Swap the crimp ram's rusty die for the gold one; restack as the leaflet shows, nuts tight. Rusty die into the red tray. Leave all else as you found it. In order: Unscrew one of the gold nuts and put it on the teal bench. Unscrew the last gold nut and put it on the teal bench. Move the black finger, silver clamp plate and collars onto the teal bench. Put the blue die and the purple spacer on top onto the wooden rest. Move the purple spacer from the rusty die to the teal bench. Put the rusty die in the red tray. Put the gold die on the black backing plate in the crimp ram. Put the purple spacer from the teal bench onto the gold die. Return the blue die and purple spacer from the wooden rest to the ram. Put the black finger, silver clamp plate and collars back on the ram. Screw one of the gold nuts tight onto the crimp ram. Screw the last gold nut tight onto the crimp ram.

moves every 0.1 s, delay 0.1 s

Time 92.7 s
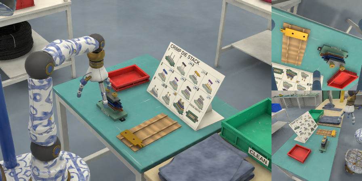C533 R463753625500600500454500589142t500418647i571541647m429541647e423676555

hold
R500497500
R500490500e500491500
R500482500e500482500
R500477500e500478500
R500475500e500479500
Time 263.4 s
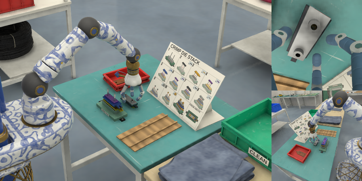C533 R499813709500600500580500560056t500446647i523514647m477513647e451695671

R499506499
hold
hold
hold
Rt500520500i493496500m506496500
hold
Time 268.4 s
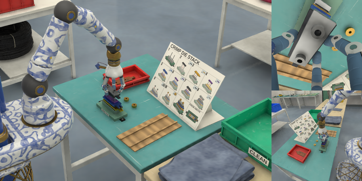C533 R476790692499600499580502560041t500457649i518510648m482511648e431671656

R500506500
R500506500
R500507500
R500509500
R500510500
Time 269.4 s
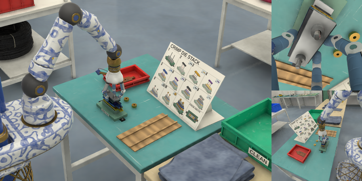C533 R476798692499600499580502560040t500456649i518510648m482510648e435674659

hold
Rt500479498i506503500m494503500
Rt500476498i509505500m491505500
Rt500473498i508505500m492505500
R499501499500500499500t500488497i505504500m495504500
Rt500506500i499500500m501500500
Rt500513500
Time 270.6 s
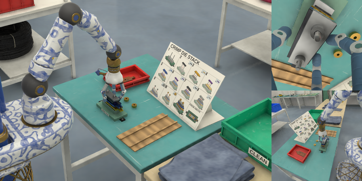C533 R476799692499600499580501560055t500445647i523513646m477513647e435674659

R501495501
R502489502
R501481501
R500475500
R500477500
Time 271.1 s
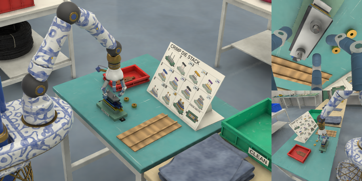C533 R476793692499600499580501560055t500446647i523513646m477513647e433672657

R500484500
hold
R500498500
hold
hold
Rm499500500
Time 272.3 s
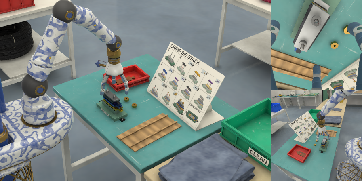C533 R476787692499600499580501560131t500423648i562536649m438536650e429670655

Rm495503498
hold
hold
R502497501500496500500t500506501i498499500m502499500
R503494504500490500500t500514501i493496500m507496500
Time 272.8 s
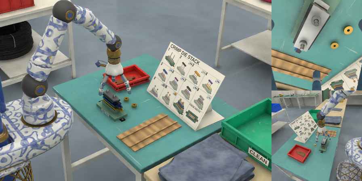C533 R476787693499600499579501561142t500418646i571541647m429541647e429670655

R506490508500482500500t500513500i490494500m510494500
R509486513501473500500t500509499i491494499m510495499
R513484519500464501500t500505499i491495499m509495499
R516486523500458501500t500504500i490494500m510494500
R518495526501456500500t500505500i489494500m511494500
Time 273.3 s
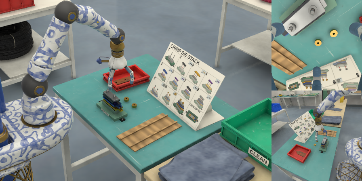C533 R481780700499600499541502591115t500434646i557533646m444533646e432671654

R517506525501455500500t500506500i489494500m511494500
R514518521500455500500t500507500i490494500m511494500
R512527516501455500500t500508500i490494500m511494500
R508532511501455499500t500508500i490494500m510494500
R505535507501455499500t500509500i490494500m510494500
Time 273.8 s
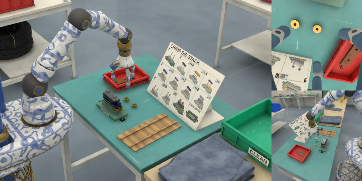C533 R489788711499600499458500591084t500444647i541524647m460524646e444680659

R503535505501455499500t500509500i490494500m510494500
R502534502501456499500t500510500i490494500m510494500e522521497
R501529501500462500500t500512500i490494500m509495500
R501523500500470500500t500512500i496498500m504497500
R500517500501479499500t500512500i496498500m503498500
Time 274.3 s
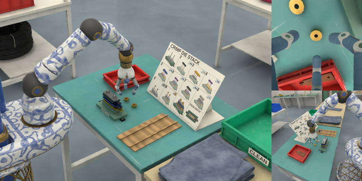C533 R490806713499600499406500535051t500460647i527515647m474515647e455691659

R499511500501486499500t500502499i496498499m503498499
R500505500500493500500t500509497i485491495m514492495
Rt500504500i499500500m501500500
Rt500503501i503502501m497502501
Rt500498501i505503502m496502502
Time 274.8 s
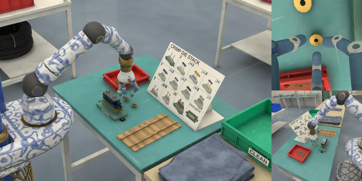C533 R490810713500600500402500517032t500472646i519511645m481511645e458695659

R500500500t500501501i504502501m497502501
R500503501
R500507502
R500512502
R500514501
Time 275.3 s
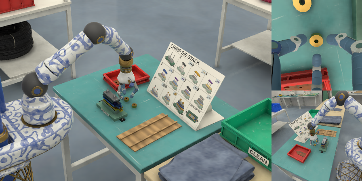C533 R490812714500600500402500518039t500472647i524514646m476514646e459696660

R500513500
R500509500
hold
hold
hold
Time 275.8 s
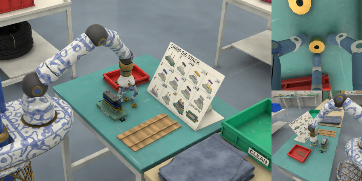C533 R490817714500600500402500518039t500472647i524514646m476514646e460699661

Rt500507500i495497500m504497500
Rt500512500i491494500m509494500
Rt500504500i497498500m503498500
Rt500504498i494497498m506497498
Rt500508496i489494495m510494495
Rt500507498i491495497m508495497
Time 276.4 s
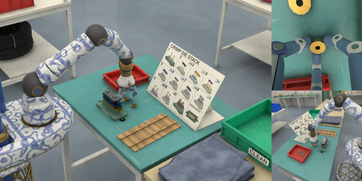C533 R490817714500600500402500518025t500480647i519511646m482510646e460699661

Ri494496498m506497498
Rt500506498i492495497m508496497
Rt500507497i491495496m509495496
Ri490494495
Rt500508497m509495496
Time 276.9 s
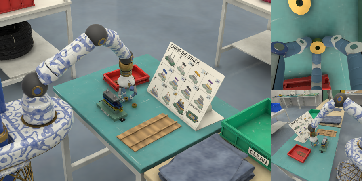C533 R490817714500600500402500518022t500482646i517510646m483509646e460699661

R500497500m510495496
R500492500t500508496i490494495m510495495
R498483498500496500500i489494495m511495495
R494472495500489500500
R489462491500483500500i489493494
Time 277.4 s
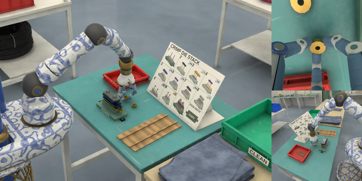C533 R489813714500600500401500516021t500482646i517510646m484509646e459697660

R482455486500480500500t500509496i488493494m512494494
R476453481500477500500t500510496i487492493m513493494
R471454478499476500500
R471462477499478501500
R472470478499480501500
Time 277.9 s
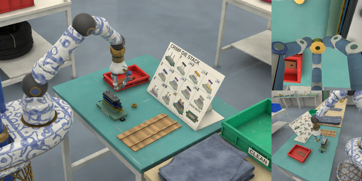C533 R478788704502600501404502473021t500482646i517510646m484509646e445676643

R476482481499484501500
R481496486499488501500
R488506491500492501500
R495511496500495501500
R498509499499497501500
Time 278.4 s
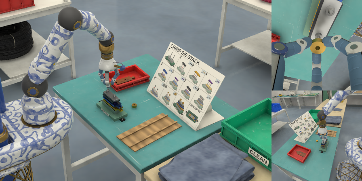C533 R468783696501600501412502452021t500482646i517510646m484509646e438670638

hold
hold
hold
R501501499
R501502499
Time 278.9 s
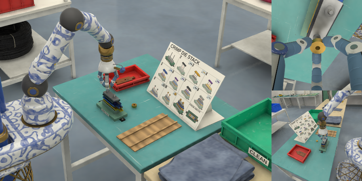C533 R468785696501600500414500450021t500482646i517510646m484509646e439671639

R501503498
R501504498
R501504499
R500505500m513494494
R500499500
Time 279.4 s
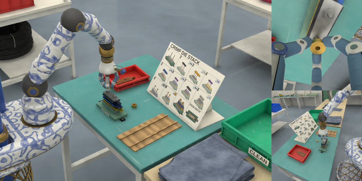C533 R468787695501600500413500450021t500482646i517510646m484509646e440672639

hold
hold
hold
R500500500
hold
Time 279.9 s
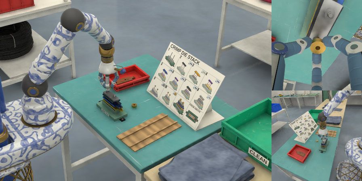C533 R468787695501600500413500450021t500482646i517510646m484509646e440672639

hold
R500498500
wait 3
R500500500
R500502499
R500503499
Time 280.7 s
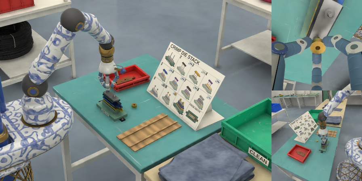C533 R468786695501600500413500450021t500482646i517510646m484509646e440672639

R500504500
R500505500
R500499500
hold
hold
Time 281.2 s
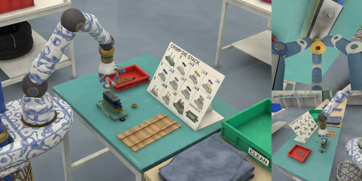C533 R468787695501600500413501450021t500483646i518510646m484509646e440672639

hold
Ri485493493m513495494
hold
hold
R500498499
hold
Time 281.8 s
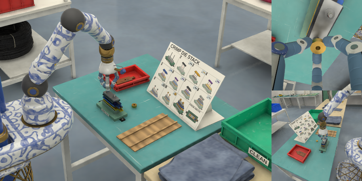C533 R468787695501600500413500450021t500483646i517510646m484510646e440672639

R500498500
hold
hold
R500500500
R500501501
R500503501
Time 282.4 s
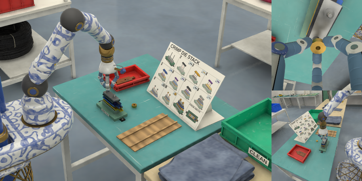C533 R468786695501600500413500450021t500483646i517510646m484510646e440672638

R500504501
R500505500
R500499500
hold
hold
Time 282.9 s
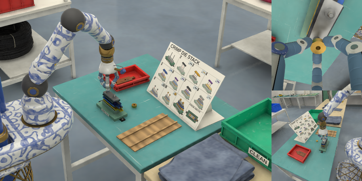C533 R468787696501600500413500450021t500483646i517510646m484510646e440672639

hold
hold
hold
R500499500
R500498500
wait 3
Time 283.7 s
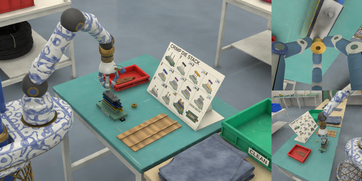C533 R468786696501600500413500450021t500483646i517510646m484510646e440672639

R499499501
R498499502
R498500503
R499502502
R500504501
R500504500
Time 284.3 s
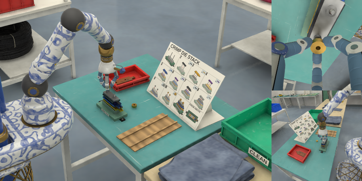C533 R468787696501600500413500450021t500483646i517510646m484510646e440672639

R500504500
R500504500
R500503500t501508496i485492492
Rt501507497i487493493m511496495
Rt501507497m512495495
Rt501507497
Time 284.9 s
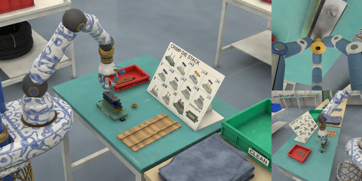C533 R468789697501600500414500450021t500483646i517510646m484510646e441673640

Rt501508497i485492493m513495494
R500501500501505500500t501508496i486493493
R500501500501514500500t501508496
R500500500500529500500t501508496m512495494
R500500500500545500500
R499501500501554500500
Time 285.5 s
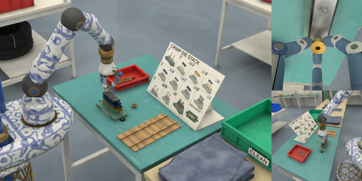C533 R468789697500600500402500479021t500482646i518510646m485510646e440672641

R499500500501557500500
R499500501501558500500
R499500501500558500500t501508497i486495494m510495495
R499500501500558500500
R499500502501558500500
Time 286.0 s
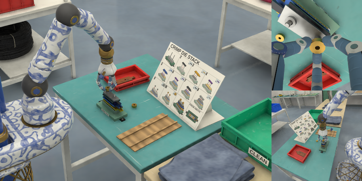C533 R468789696501600500435500576021t500481646i518509646m485509645e434670647

R499500502501558500500
R499500502501558500500
R500500502501558500500
R500500503501557500500
R500500503501557500500
